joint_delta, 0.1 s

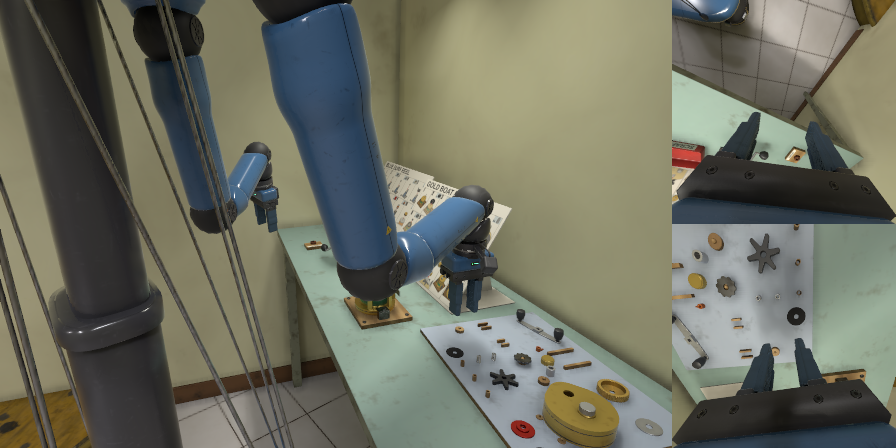R joints -9 11 90 0 -101 -60, 500 -144 104, 0 0 -100, -94 35 1, 31. L joints 43 7 105 0 -104 -45, 390 504 163, 11 10 -99, 2 99 10, 64. Torso joints 787. Base. Camera -166 -581 527, 58 76 -30, 79 -61 -3

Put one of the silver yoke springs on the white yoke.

R551498476497528449500 B500500500
